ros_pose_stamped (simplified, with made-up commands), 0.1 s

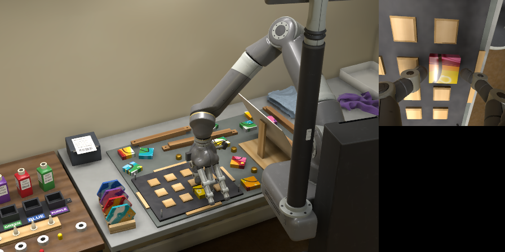R 440 273 57, -3 1 -100, -98 -19 3, 57, tips 0 -37 176, 30 125 157, 0 43 180, -30 125 157. Base. Camera -1204 769 1363, 82 -22 -52, -27 -96 -1
pose: {position: {x: 0.4398, y: 0.2735, z: 0.0567}, orientation: {x: 0.772, y: -0.635, z: -0.015, w: 0.009}}
gripper: {position: 0.0567}
thumb: {thumb_x: 0.0000, thumb_y: -0.0372, thumb_z: 0.1756}
index: {index_x: 0.0303, index_y: 0.1245, index_z: 0.1570}
middle: {middle_x: 0.0000, middle_y: 0.0428, middle_z: 0.1798}
ring: {ring_x: -0.0303, ring_y: 0.1245, ring_z: 0.1570}
base: {forward: 0.0000, left: 0.0000, turn_left: 0.000}

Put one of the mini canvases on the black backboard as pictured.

pose: {position: {x: 0.4400, y: 0.2705, z: 0.0766}, orientation: {x: 0.766, y: -0.642, z: -0.015, w: 0.009}}
gripper: {position: 0.0698}
thumb: {thumb_x: 0.0000, thumb_y: -0.0463, thumb_z: 0.1756}
index: {index_x: 0.0303, index_y: 0.1245, index_z: 0.1571}
middle: {middle_x: 0.0000, middle_y: 0.0458, middle_z: 0.1788}
ring: {ring_x: -0.0303, ring_y: 0.1245, ring_z: 0.1571}
